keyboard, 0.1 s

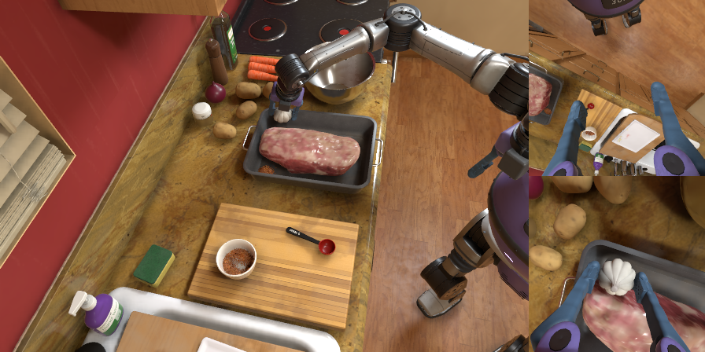R -38 851 880, -17 94 30, 96 23 -18, 54. L 329 576 369, 0 100 0, 51 0 -86, 100. Camera 946, -9 79 60, 99 11 0

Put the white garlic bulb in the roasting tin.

R> f16 x10
